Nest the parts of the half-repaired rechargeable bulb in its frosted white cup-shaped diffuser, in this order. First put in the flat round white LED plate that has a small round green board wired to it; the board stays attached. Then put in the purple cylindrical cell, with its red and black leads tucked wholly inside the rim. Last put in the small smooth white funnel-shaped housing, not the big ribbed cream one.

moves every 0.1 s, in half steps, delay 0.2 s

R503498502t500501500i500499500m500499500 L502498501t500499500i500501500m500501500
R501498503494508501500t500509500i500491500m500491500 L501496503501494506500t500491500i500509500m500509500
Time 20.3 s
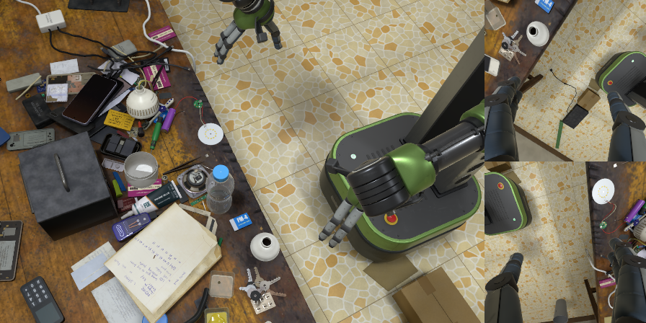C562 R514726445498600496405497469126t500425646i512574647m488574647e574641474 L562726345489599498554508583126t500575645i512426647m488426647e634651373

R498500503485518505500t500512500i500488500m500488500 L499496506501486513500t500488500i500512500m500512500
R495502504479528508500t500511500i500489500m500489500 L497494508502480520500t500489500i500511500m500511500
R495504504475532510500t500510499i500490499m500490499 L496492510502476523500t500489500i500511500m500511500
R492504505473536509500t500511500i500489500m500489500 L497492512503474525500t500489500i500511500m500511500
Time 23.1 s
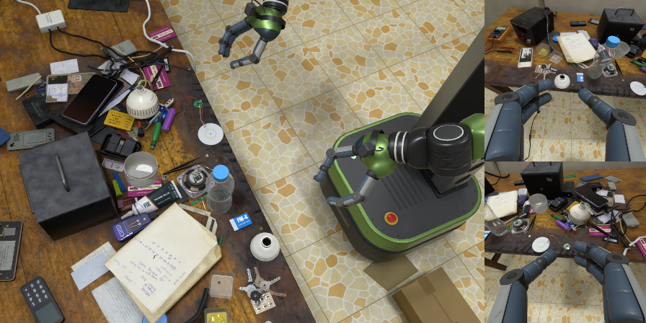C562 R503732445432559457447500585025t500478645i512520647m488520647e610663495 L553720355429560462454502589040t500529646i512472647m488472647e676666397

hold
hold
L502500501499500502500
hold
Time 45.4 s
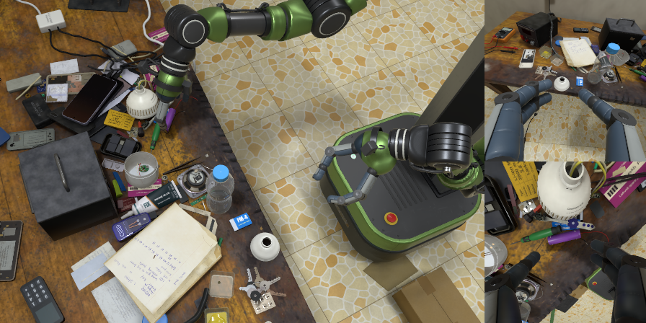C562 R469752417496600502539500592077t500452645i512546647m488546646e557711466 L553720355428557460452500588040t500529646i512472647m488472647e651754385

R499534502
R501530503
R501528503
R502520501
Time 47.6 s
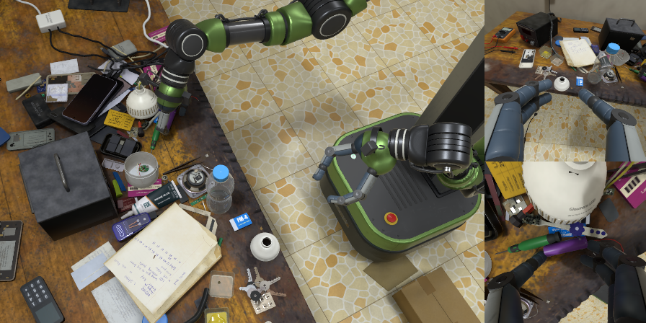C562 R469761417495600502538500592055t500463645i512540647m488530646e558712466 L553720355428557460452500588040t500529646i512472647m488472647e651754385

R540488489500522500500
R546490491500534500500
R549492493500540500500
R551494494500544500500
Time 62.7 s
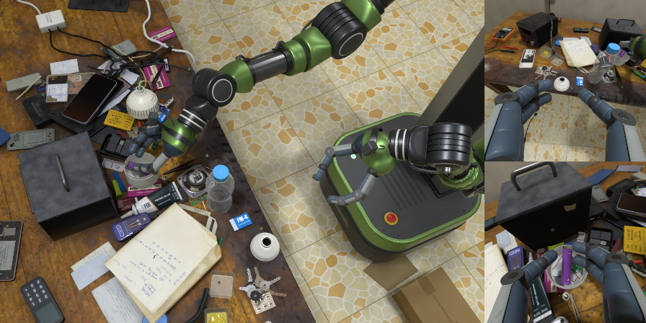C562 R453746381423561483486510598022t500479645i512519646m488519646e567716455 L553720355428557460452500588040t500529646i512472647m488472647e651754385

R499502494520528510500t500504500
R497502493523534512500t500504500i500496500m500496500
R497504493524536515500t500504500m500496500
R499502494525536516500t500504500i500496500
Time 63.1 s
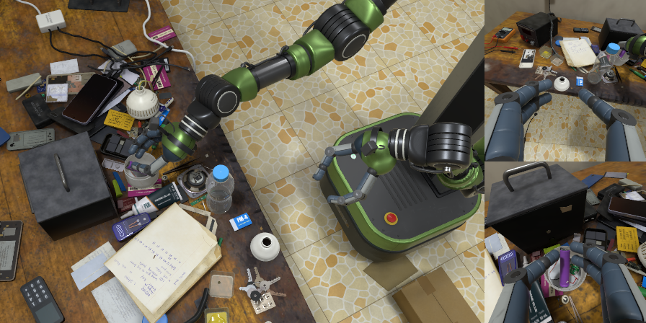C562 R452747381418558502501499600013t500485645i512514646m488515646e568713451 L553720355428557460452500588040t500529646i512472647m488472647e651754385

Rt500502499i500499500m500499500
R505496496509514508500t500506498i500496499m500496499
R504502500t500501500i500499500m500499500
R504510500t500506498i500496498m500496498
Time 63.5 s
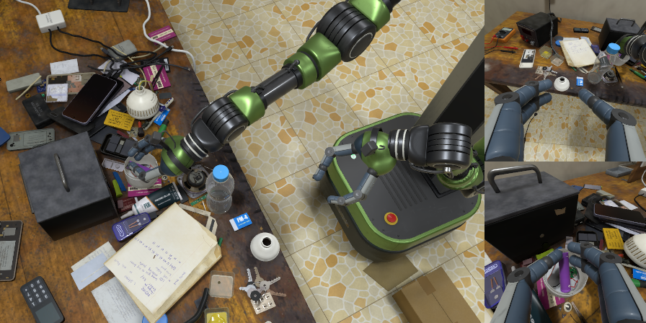C562 R452747380416552518515490598005t500490644i512511646m488511646e567704443 L553720355428557460452500588040t500529646i512472647m488472647e651754385

R502512504493494500500t500498502i500500501m500500501
R503512507486488500500t500502500i500499500m500498500
R503512511478484501500t500505498i500496499m500496499
R503504511477484502500t500498501i500501501m500501501
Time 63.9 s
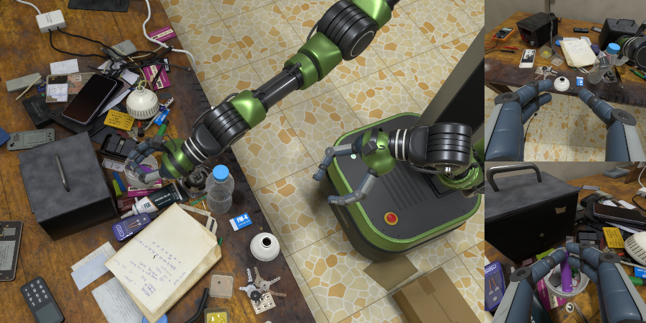C562 R452749380416552515513493599003t500490645i512510646m488510646e567705444 L553720355428557460452500588040t500529646i512472647m488472647e651754385

R501494513482488503500t500496501
R501480510t500495502
R499466509
R502462508t500499500
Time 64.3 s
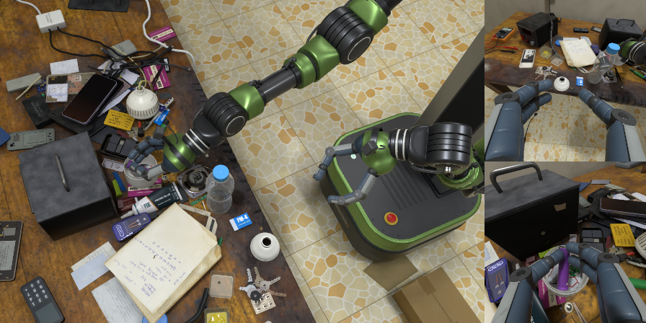C562 R452749381415552503506503600006t500488645i512510647m488511647e569714449 L553720355428557460452500588040t500529646i512472647m488472647e651754385

R503472507t500501500
hold
hold
hold
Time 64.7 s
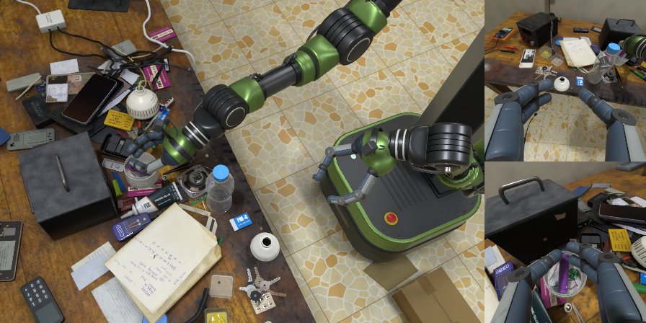C562 R452744382415552502505504600006t500488646i512511647m488511647e570715450 L553720355428557460452500588040t500529646i512472647m488472647e651754385

R501496503
hold
R501498503501498498500
R501502503507490497500
R499506502514480492500
R497508501518472490500
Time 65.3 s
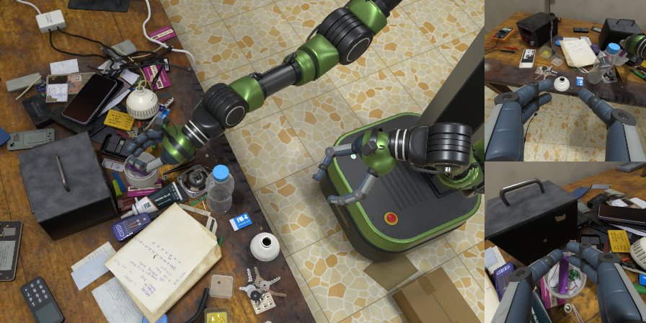C562 R452744382415552502505504600006t500488646i512511647m488511647e569715451 L553720355428557460452500588040t500529646i512472647m488472647e651754385

R498510499521470489500
R498510499518472490500
R500510500517476492500
R500512500511484493500
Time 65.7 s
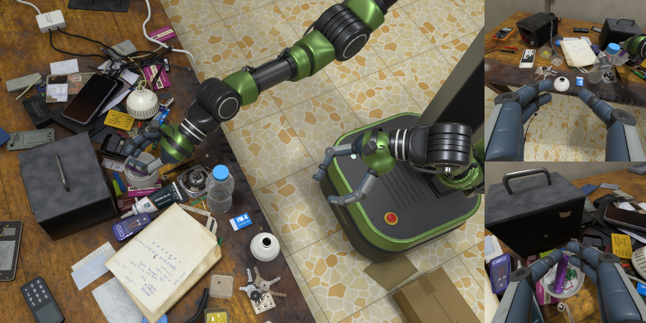C562 R451746382417556496491494599006t500488646i512511647m488511647e566711451 L553720355428557460452500588040t500529646i512472647m488472647e651754385

R501512498
R502514501501496498500
R502510501500498500500
R502496504
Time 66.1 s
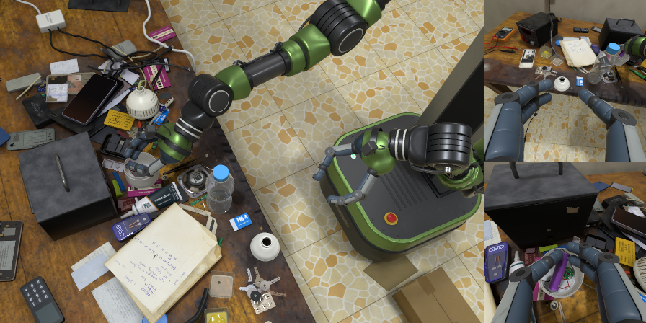C562 R451749381420559493482488598006t500488646i512511647m488511647e564708451 L553720355428557460452500588040t500529646i512472647m488472647e651754385

R503480507
R502468508
R502460508
R503468507
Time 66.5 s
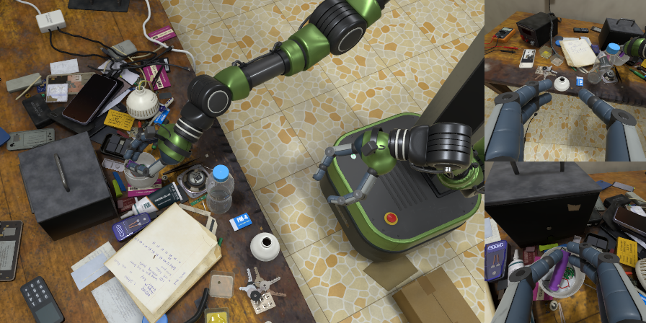C562 R450747382420559492481488598006t500488646i512511647m488512647e564709452 L553720355428557460452500588040t500529646i512472647m488472647e651754385

hold
hold
hold
hold
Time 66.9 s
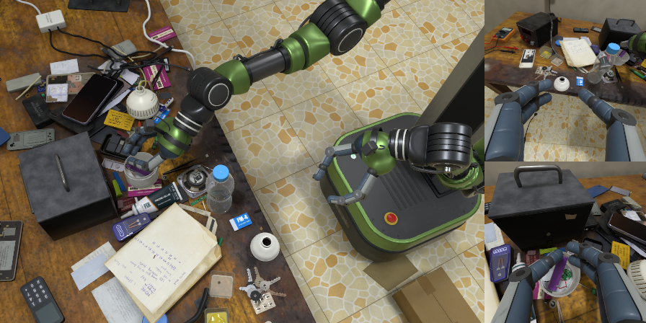C562 R450744382420559492481488598006t500488646i512511647m488512647e564709452 L553720355428557460452500588040t500529646i512472647m488472647e651754385

hold
hold
hold
R502498504
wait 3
R503506499501500498500
R505516496504502498500
R506522494505502496500
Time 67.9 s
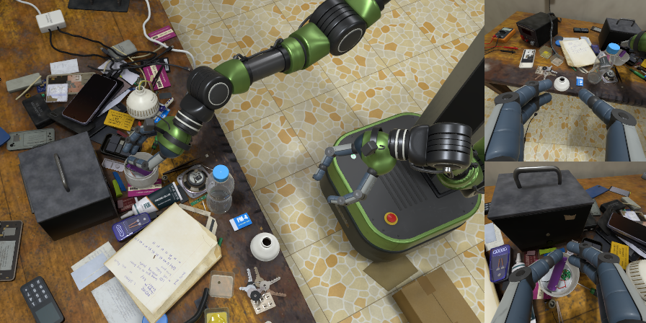C562 R450744382420560492482488598006t500488646i512511647m488512647e564709452 L553720355428557460452500588040t500529646i512472647m488472647e651754385

R506524494505502496500
R505520496502500497500
R506516499499498494500
R506514501494496491500
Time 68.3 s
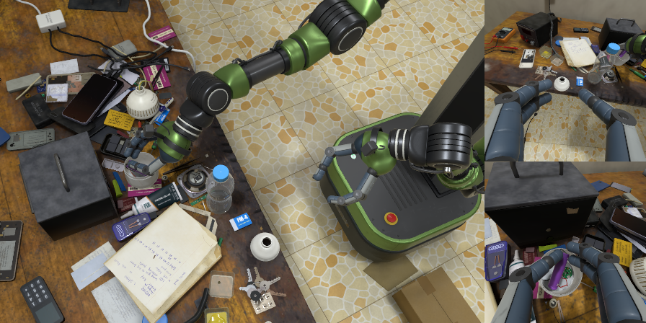C562 R451748381421562494482486597006t500488646i512511647m488512647e563706451 L553720355428557460452500588040t500529646i512472647m488472647e651754385

R505508503490492489500
R504504505
R504500505
R503488507498498496500
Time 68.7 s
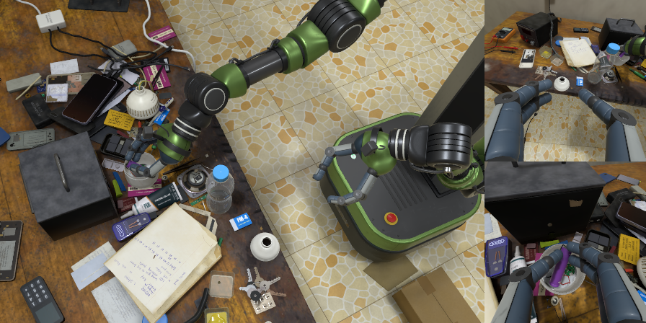C562 R451750381424565490479490597006t500488646i512511647m488512647e562705451 L553720355428557460452500588040t500529646i512472647m488472647e651754385

R503474507
R502462508t500500499
R502458508 L502498501
R503468507
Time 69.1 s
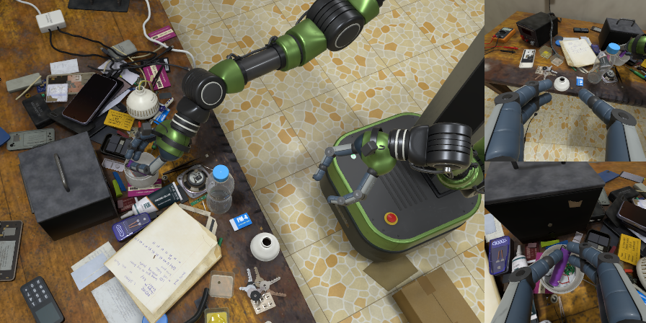C562 R451747382426566489478492597006t500488646i512511647m488512647e562706452 L553720355428557460452500588040t500529646i512472647m488472647e651754385

hold
hold
hold
hold
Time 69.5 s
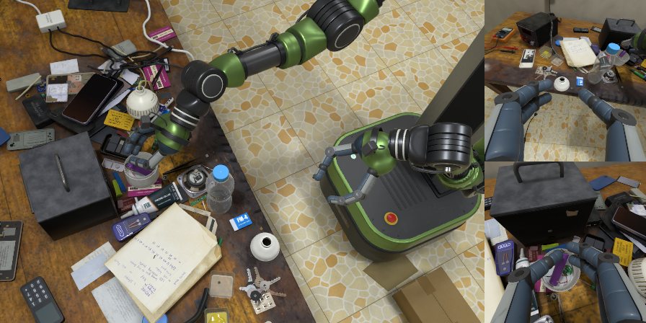C562 R451744382426566489478492597006t500488645i512511647m488512647e562707453 L553720355428557460452500588040t500529646i512472647m488472647e651754385

R510474504 L488514493498504496500t500498500i500501500m500501500
R519452507 L475530484495508490500t500494498i500505499m500505499
R528438520499498502500 L464544478492510486500t500498500i500502500m500502500
R534438536498494503500 L460548477491512485500t500494499i500505499m500505499
R540448560495488504500 L458550476491514485500t500502501i500499501m500499501
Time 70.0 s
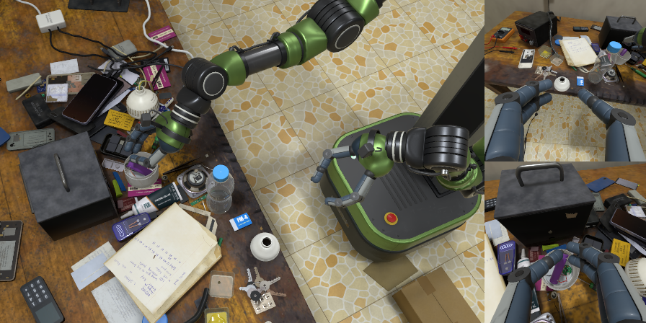C562 R453740383426566488477492597006t500488645i512511647m488512647e564710454 L550723354429559461454503589034t500526645i512474646m488474646e650753384

R545456578494482506500 L458550476489514484500
R546466592493480507500 L458550476489514484500
R547470598490478508500 L458548476491514485500i500499500m500499500
R548472601490478508500 L458550476491514485500
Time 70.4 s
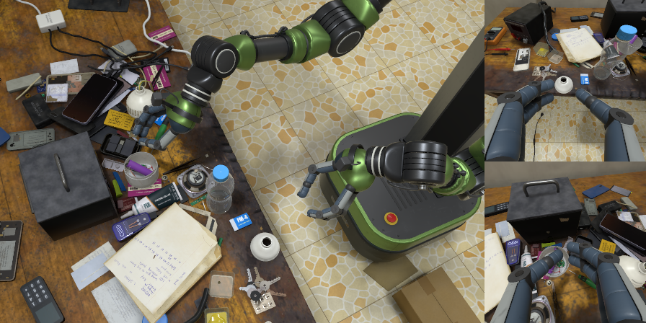C562 R460731393425563480470494595006t500488645i512511647m488512647e568722462 L543732349432564463462513592035t500527645i512474647m488474647e646752382

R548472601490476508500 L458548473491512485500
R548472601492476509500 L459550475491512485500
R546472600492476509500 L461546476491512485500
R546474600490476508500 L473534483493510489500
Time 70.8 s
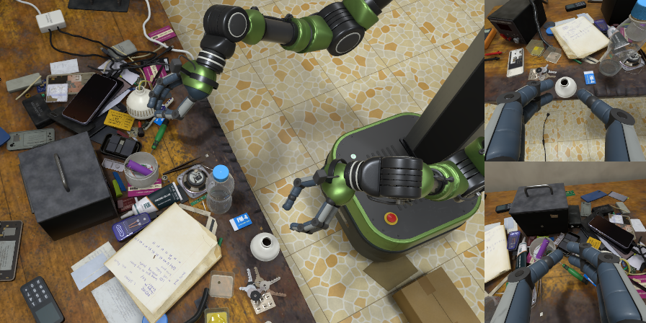C562 R466727407425559469460497591006t500488645i512511647m488512647e573732473 L537739345435567465469519593036t500527645i512474647m488474647e641749379

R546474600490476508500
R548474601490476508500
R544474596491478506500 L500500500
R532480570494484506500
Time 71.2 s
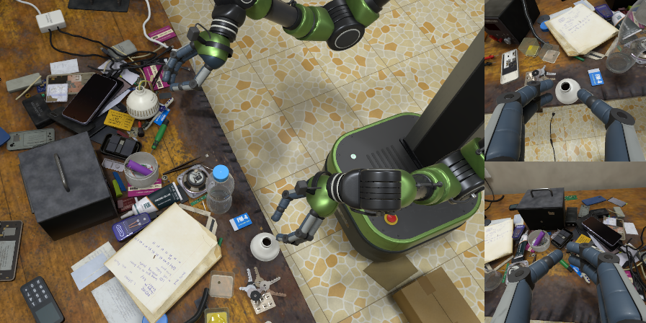C562 R473723422427554457448499586006t500488645i512511647m488512647e576738483 L532745342437570465475524594036t500527645i512474647m488474647e638747377

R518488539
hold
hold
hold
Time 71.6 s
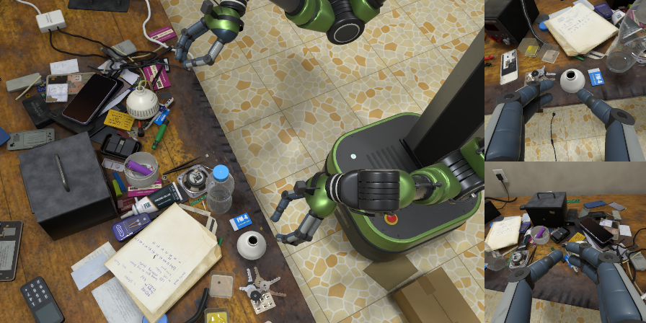C562 R478720433430550449441500581006t500488645i512511647m488512647e578740488 L532745343437570465475524594036t500527645i512474647m488474647e638747377

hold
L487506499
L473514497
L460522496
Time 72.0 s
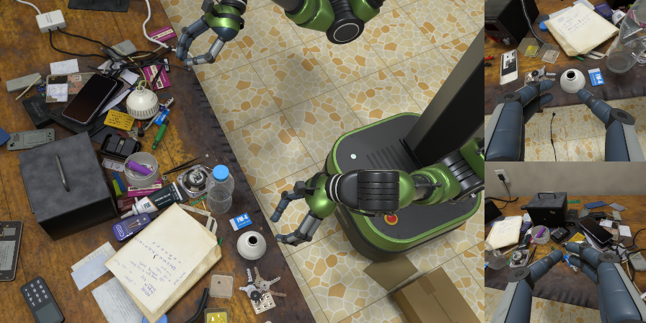C562 R478720433430550449441500581006t500488645i512511647m488512647e578740488 L532745342437570465475524594036t500527645i512474647m488474647e637747377

L457524497
L457524494
L459524493
L467524493
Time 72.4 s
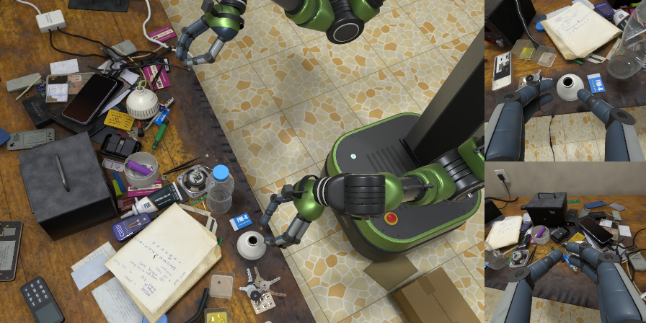C562 R478720433430550449441500581006t500488645i512511647m488512647e578740488 L524749341437570465475524594036t500527645i512474647m488474647e634745377

L475522494
L481520493
L485520493
L490514494
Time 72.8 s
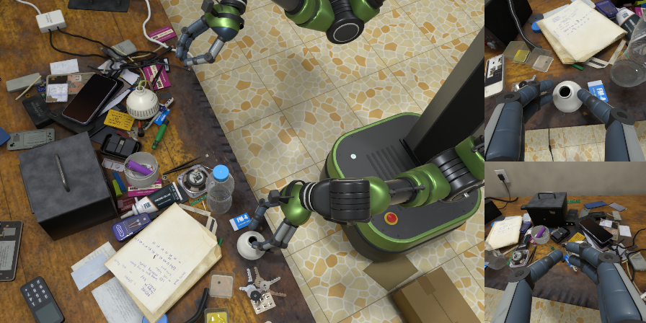C562 R478720433430550449441500581006t500488645i512511647m488512647e578740488 L519753340437570465475524594036t500527645i512474647m488474647e632744376

hold
hold
Lt500496500i500505500m500505500
Lt500488500i500512500m500512500
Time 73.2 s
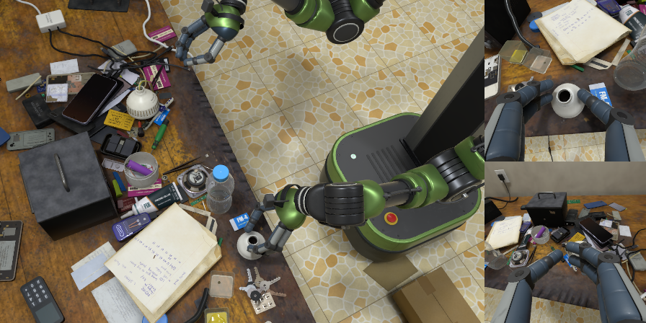C562 R478720433430550449441500581006t500488645i512511647m488512647e578740488 L518755340437570465475524594036t500527645i512474647m488474647e631743376

Lt500488500i500512500m500512500
Lt500498499i500502499m500502499
Lt500497498i500502499m500504498
Lt500493497i500504498m500508497
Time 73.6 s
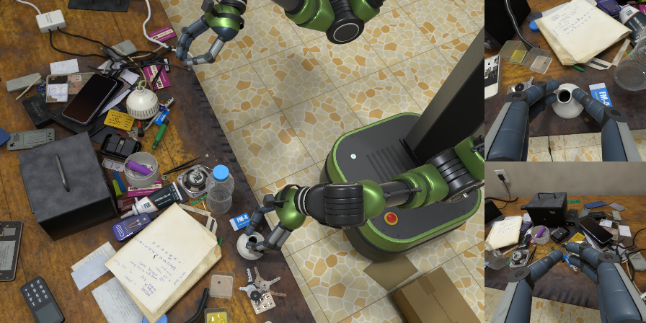C562 R478720433430550449441500581006t500488645i512511647m488512647e578740488 L518755340437570465475524594020t500520646i512483646m488481647e631743376

Lt500490496i500507497m500509497
Lt500491497i500506498
Lm500510497
hold
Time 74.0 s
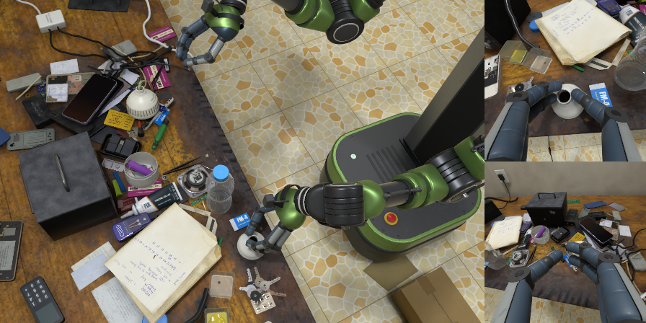C562 R478720433430550449441500581006t500488645i512511647m488512647e578740488 L518755340437570465475524594014t500517644i512489644m488481646e631743376

hold
L502496501m500511497
L500488500
L495466497
L489440495
L481422493
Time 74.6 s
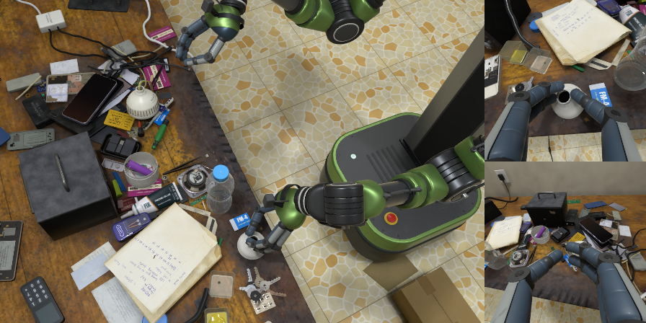C562 R478720433430550449441500581006t500488645i512511647m488512647e578740488 L518753339437570465475524594014t500516644i512490644m488481647e630743376

L475414491
L459412493499500502500
L444414495499498506500
L428420498499498509500
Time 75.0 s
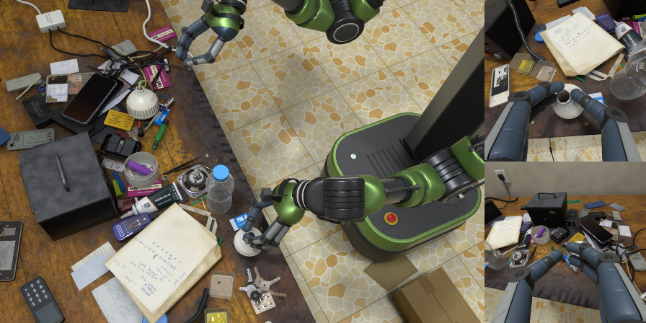C562 R478720433430550449441500581006t500488645i512511647m488512647e578740488 L515742338437570465475524594014t500516644i512490644m488481647e623737373

L417426500498498511500
L410430505497498512500
L406434510497498512500
L405442523499496513500
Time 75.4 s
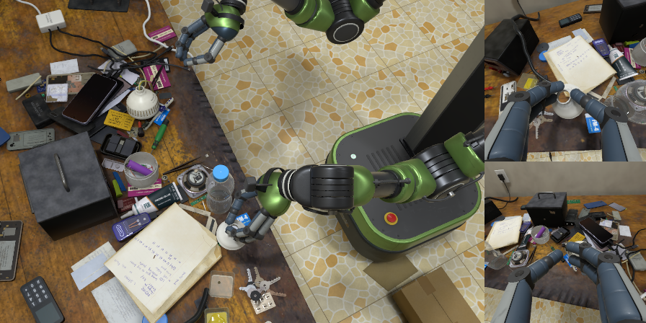C562 R478720433430550449441500581006t500488645i512511647m488512647e578740488 L501729338434566464473524593014t500516644i512490644m488481647e613728371

L407450536498496515500
L410464557497496517500
L417478573497496517500
L425492585497496517500i500501500m500512496
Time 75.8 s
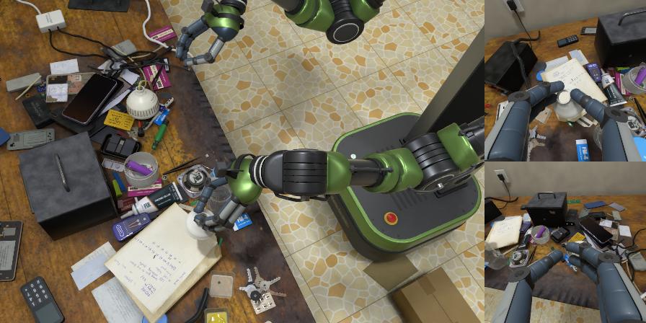C562 R478720433430550449441500581006t500488645i512511647m488512647e578740488 L485721342430561462469523592014t500516644i512490644m488481647e605718373

L432500594498498518500
L437504597498498518500
L438506598498498518500
L442514596497496517500
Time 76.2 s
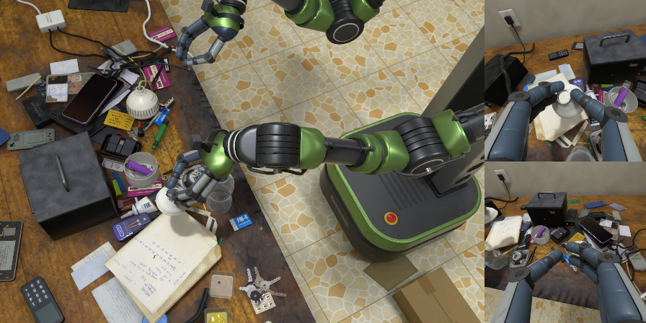C562 R478720433430550449441500581006t500488645i512511647m488512647e578740488 L474720354427555460466522591013t500516644i512491644m488481647e600715380

L448526590497496517500
L457536579498498515500
L466542566497498512500
L475546555498498511500
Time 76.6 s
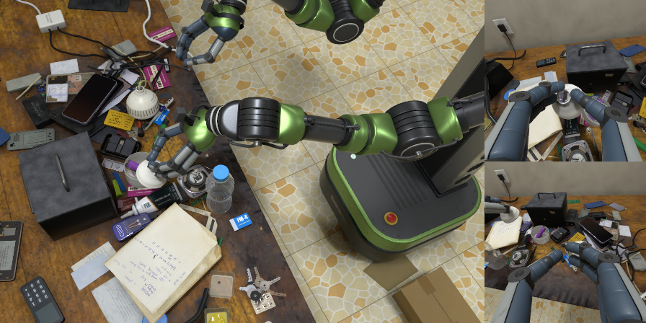C562 R478720433430550449441500581006t500488645i512511647m488512647e578740488 L464723371423547457462520590013t500516644i512491644m488481647e598713388

L481552549498498511500
L483556546499498509500
L485554543499498509500
L490538531
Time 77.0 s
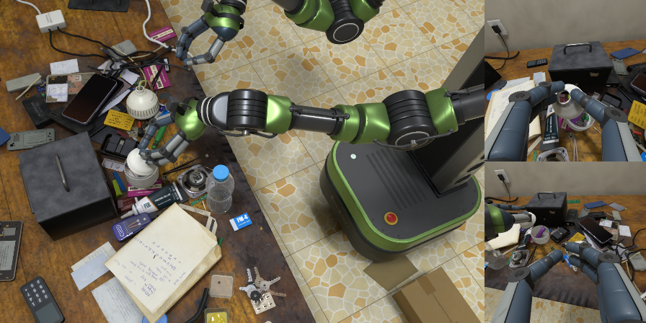C562 R478720433430550449441500581006t500488645i512511647m488512647e578740488 L459732379421542456460519590013t500516644i512491644m488481647e597712393

hold
hold
hold
hold
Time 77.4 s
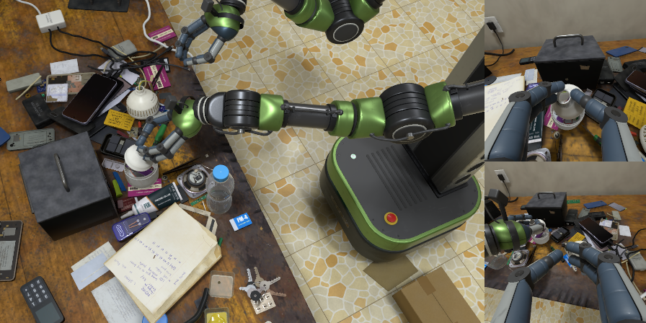C562 R478720433430550449441500581006t500488645i512511647m488512647e578740488 L457737383420540455459518589013t500516644i512491644m488481647e596711395

hold
Lt500494499m500513495
L506496499
hold
hold
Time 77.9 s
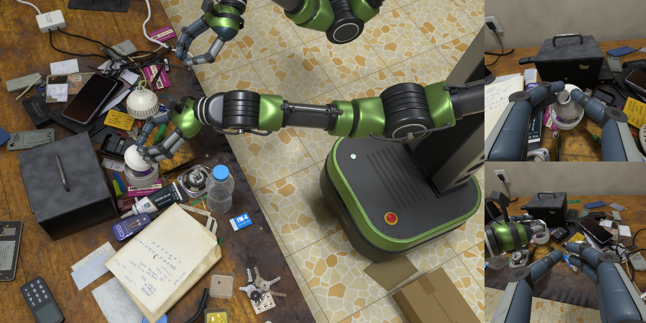C562 R478720433430550449441500581006t500488645i512511647m488512647e578740488 L457737383420540455459518589013t500517645i512491644m488482646e596711395

Lt500492497i500501500m500512496
hold
hold
L503506499497500505500
